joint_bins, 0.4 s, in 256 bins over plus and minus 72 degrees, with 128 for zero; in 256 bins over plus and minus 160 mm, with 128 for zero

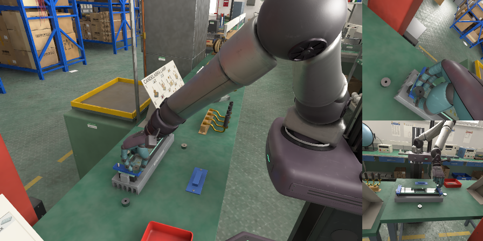R joints -60 56 -54 115 -58 -27 96, 529 133 914, 0 1 -100, 100 7 0, 17, tips 15 29 124, 24 61 126, 6 60 125, -10 42 56, -22 42 51. Torso joints 751. Base. Camera 258 587 1376, 24 -84 -49, -95 -30 4

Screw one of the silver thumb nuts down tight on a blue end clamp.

131 129 126 128 127 118 118 70 125 111 131 129 140 130 128 138 130 128 128 128 128 128 128 128 128 128 128
